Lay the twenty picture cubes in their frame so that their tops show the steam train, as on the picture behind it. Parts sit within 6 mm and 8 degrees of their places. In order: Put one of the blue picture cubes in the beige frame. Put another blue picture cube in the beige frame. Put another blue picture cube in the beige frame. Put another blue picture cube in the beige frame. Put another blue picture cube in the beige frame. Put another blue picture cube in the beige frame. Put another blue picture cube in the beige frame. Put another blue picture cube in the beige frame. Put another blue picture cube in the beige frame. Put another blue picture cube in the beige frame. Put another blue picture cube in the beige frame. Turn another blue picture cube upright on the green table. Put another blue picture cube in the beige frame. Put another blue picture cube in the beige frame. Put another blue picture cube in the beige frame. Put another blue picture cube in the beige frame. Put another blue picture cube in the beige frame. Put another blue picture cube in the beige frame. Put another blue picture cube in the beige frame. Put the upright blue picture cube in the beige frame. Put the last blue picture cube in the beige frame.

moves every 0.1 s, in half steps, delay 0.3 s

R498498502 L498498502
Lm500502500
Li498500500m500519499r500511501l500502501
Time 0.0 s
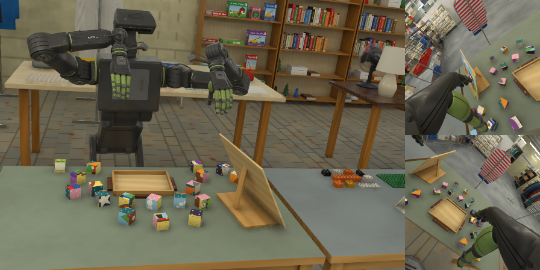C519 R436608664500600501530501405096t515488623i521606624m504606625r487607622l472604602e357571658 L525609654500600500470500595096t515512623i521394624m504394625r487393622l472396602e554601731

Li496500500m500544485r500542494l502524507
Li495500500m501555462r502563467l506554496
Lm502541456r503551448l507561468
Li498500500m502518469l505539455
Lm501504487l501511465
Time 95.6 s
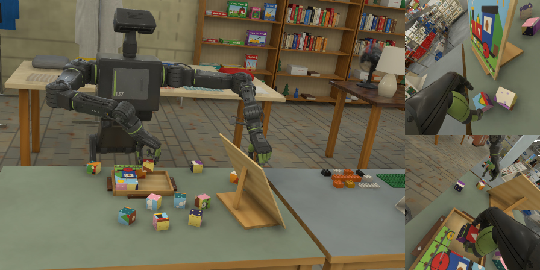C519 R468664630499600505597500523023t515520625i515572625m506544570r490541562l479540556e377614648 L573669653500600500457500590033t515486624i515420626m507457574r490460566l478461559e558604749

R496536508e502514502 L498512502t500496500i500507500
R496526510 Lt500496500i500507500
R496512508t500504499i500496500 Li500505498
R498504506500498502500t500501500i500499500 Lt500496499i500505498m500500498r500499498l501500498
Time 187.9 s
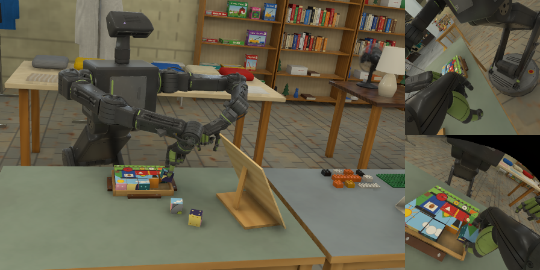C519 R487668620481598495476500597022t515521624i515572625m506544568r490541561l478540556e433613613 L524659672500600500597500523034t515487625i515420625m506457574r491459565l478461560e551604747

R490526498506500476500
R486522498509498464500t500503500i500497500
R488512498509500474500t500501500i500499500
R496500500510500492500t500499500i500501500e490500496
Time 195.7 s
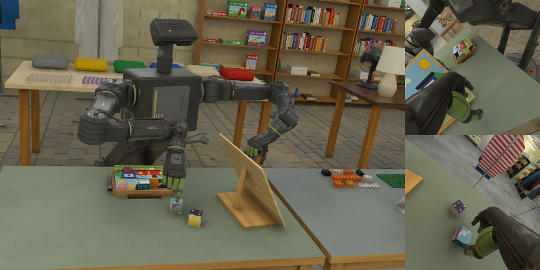C519 R498669581500600500511500401033t515514624i515580625m506544574r490540566l479539559e427614570 L571659648500600500597500523034t515487625i515420625m506457574r491459565l478461560e598604724

L498498500
hold
R498504502500502500500
R498516500500504500500
R498524500500506500500t500505500i500495500
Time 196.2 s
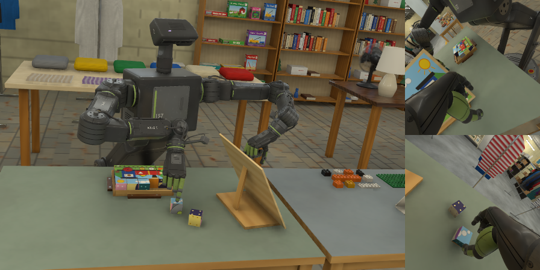C519 R498669581500600500511500401033t515514624i515580625m506544574r490540566l479539559e427614570 L571659648500600500597500523034t515487625i515420625m506457574r491459565l478461560e598604724

R498528500500506500500
R498524500i500495500
R498516500t500504500i500495500
R498508500t500504500i500495500
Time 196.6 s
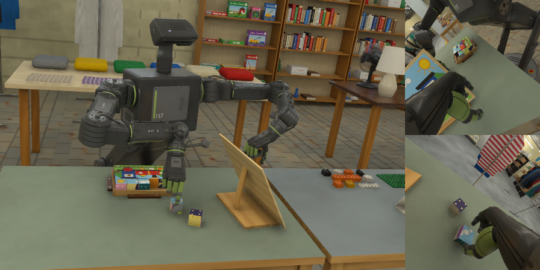C519 R498673581500600500507500400028t515517624i515576625m506544574r490540566l479539559e429617570 L571659648500600500597500523034t515487625i515420625m506457574r491459565l478461560e598604724

Rt500504500i500495500
Rt499500500i500499500
Rt500504499i500495499m500500498r500500499l500500499
R498494502m500500497r500500497l500500498
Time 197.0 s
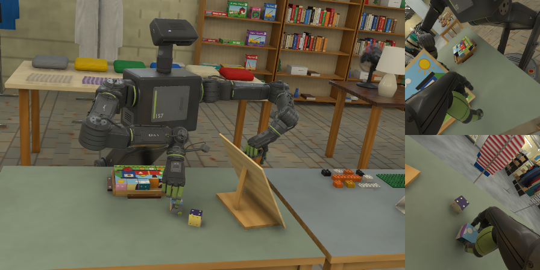C519 R498676581500600500507500400023t515520625i515572626m506544574r490540566l479539559e429618570 L571659648500600500597500523034t515487625i515420625m506457574r491459565l478461560e598604724

R498486502t500505499i500495499m500500497l500500497
R498472500m500500497r500500497
R498458500m500500497r500501498l500501498
R496450502500496500500r500501498e494470496
R494446504500486500500e482466496
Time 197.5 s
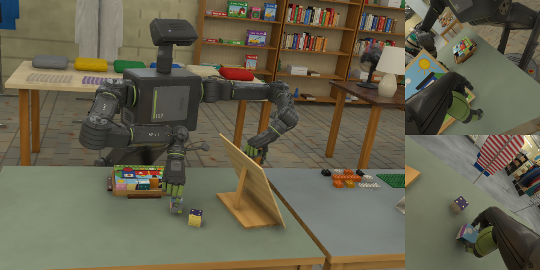C519 R498673581500600500507500400023t515520624i515572625m506544571r490540563l479539557e429617570 L571659648500600500597500523034t515487625i515420625m506457574r491459565l478461560e598604724

R492452510500470500500e468466497
R490464516500456500500
R486476518500444500500
R486488520500434500500
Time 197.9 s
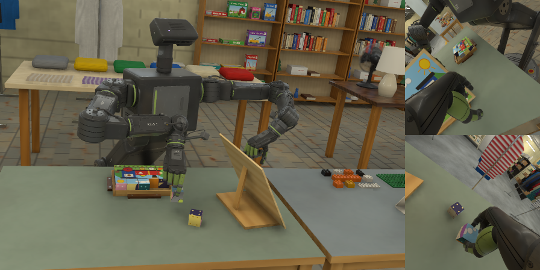C519 R497663582500600500518500402023t515520624i515572625m506544569r490541561l478540555e425610570 L571659648500600500597500523034t515487625i515420625m506457574r491459565l478461560e598604724

R484496520500430500500
R484498522502430500500
R484498524502430500500e422490520
R484498524500428500500
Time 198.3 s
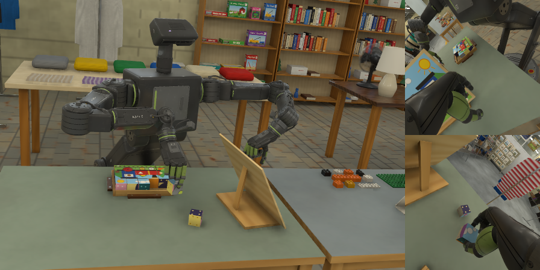C519 R495660586500600499561500421023t515520624i515572625m506544569r490541561l478540555e410608571 L571659648500600500597500523034t515487625i515420625m506457574r491459565l478461560e598604724

R484498522500428500500
R484498522500428500500
R484498522500430500500
R484500524500428500500
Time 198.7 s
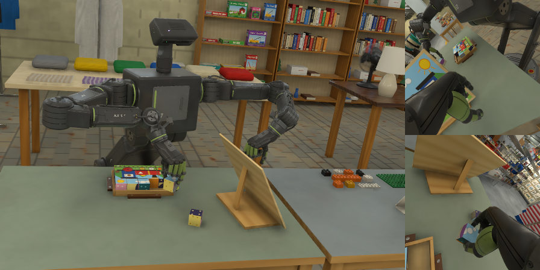C519 R492660591500600500593500463023t515520624i515572625m506544569r490541561l478540555e395606576 L571659648500600500597500523034t515487625i515420625m506457574r491459565l478461560e598604723

R486498522500428500500
R486498522500428500500
R484498524500428500500
R481500526500428502500
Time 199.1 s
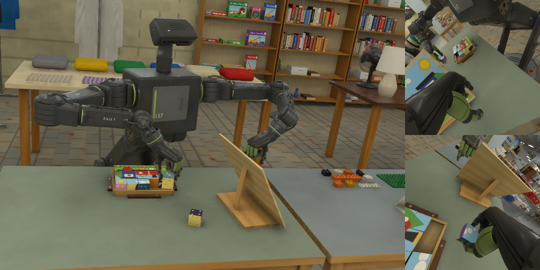C519 R488659596500600500599500515023t515520624i515572625m506544569r490541561l478540555e390606579 L571659648500600500597500523034t515487625i515420625m506457574r491459565l478461560e598604723

R483500526500428502500e528502487 Le500502500
R484498524500428500500e534502485
R484498524500428500500e538502483
R482498524500428500500
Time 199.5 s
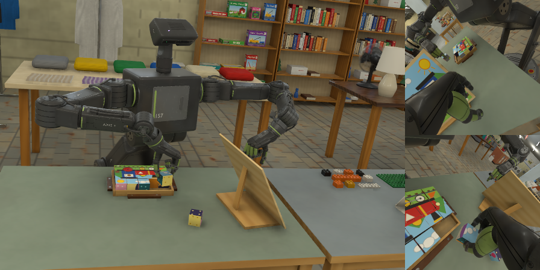C519 R485659601500600500577500563023t515520624i515572625m506544569r490541561l478540555e394607577 L571659648500600500597500523034t515487625i515420625m506457574r491459565l478461560e598604723

R482498524500428500500
R484500524500428502500
R484502522500432502500
R484504520500438500500e546500489
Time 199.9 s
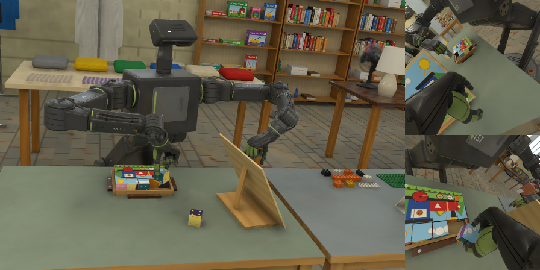C519 R481659606501600500533500594023t515520624i515572625m506544569r490541561l478540555e402608573 L571659648500600500597500523034t515487625i515420625m506457574r491459565l478461560e598605724

R486506518500450500500
R490506512500466500500
R494504506500480502500
R496500504500490500500
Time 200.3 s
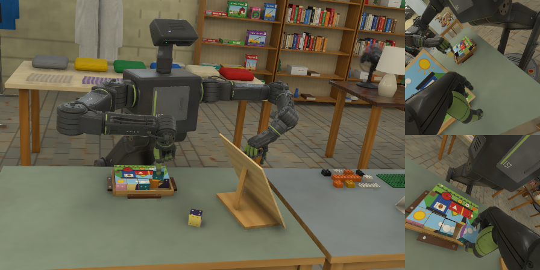C519 R478660610500600500488500599023t515520624i515572625m506544569r490541561l478540555e412609571 L571659648500600500597500523034t515487625i515420625m506457574r491459565l478461560e598604724

hold
hold
hold
hold
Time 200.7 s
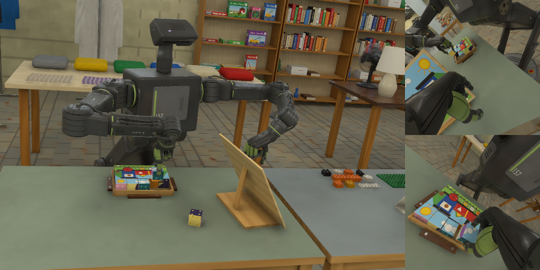C519 R478661611500600500478500598023t515520624i515572625m506544569r490541561l478540555e415609570 L571659648500600500597500523034t515487625i515420625m506457574r491459565l478461560e598604724

R498504496516500504500
R496512492530500507500
R496522496526500507500
R496528500512500502500
R494524506
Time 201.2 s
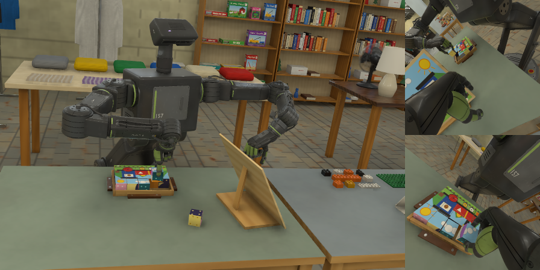C519 R478662610498599511478488597023t515520624i515572625m506544569r490541561l478540555e415612571 L571659648500600500597500523034t515487625i515420625m506457574r491459565l478461560e598604724

R492518508500500500500
R492518506
R492518502
R492514500
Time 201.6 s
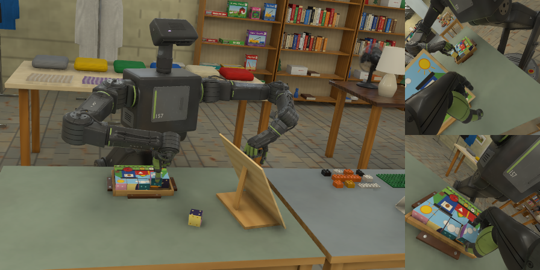C519 R477668611496598517479483596023t515520624i515572625m506544569r490541561l478540555e414616571 L571659648500600500597500523034t515487625i515420625m506457574r491459565l478461560e598604724

R494508502t501503500i501496500
R496502502t500501500i500499500
R498496500t500499500i500501500
R498490500t500497500i500503500e502488498
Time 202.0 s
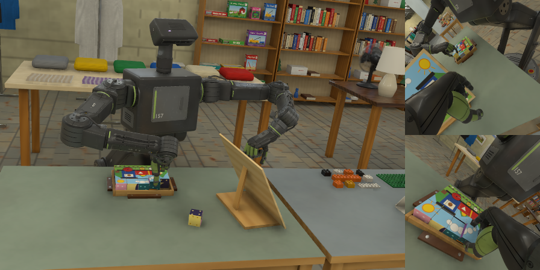C519 R476671611496598517479483596023t515520624i515572625m506544569r490541561l478540555e414618571 L571659648500600500597500523034t515487625i515420625m506457574r491459565l478461560e598604724

R498484498t500495500i500505500
R506476490500502494500t500494500i500507500m500500503r500500502l500500502
R514470476500506486500t500496500m500500504r500499503l500499503
R527468459500510476500m500500504
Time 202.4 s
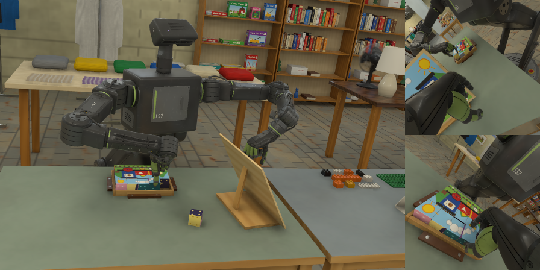C519 R476670611496598517478483596026t515518624i515574626m506544569r490541561l478540555e414617571 L571659648500600500597500523034t515487625i515420625m506457574r491459565l478461560e598604724

R537472443499514468500m500500503r500500502l501499502
R545484433497518464500r500500502
R551494427497520460500e480506506
R552500425495520458500l500500501e482508506
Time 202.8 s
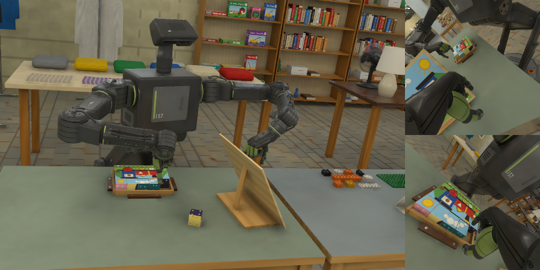C519 R482663602514598516483486598034t515513624i515580626m506543573r490540564l478539558e410615572 L571659648500600500597500523034t515487625i515420625m506457574r491459565l478461560e598605724

R552502425493520458500e486514506
R554506425491522458500e490520506
R553508427489524458500e492524506
R549516431489522460500e496528506
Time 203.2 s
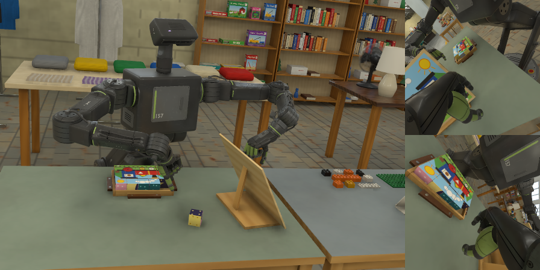C519 R495663586544589509495492600034t515513624i515580626m506543574r490540566l479539560e406617573 L571659648500600500597500523034t515487625i515420625m506457574r491459565l478461560e598604724

R543522441491518466500
R533520459492514476500
R523516474494510484500
R510508486498506490500
